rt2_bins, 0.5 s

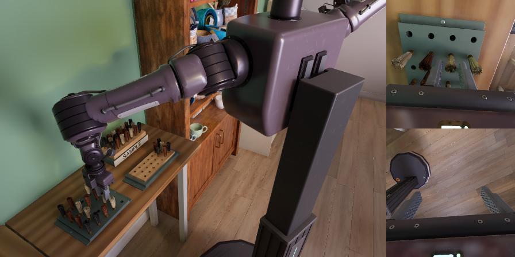R 192 -589 491, 0 0 -100, 0 -100 0, 110. L 387 453 71, 0 0 -100, -92 -39 0, 29. Base. Camera -357 597 839, 65 -51 -56, -61 -79 1

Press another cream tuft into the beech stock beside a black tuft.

0 128 128 128 128 128 128 0 128 128 129 128 128 128 255 128 128 128
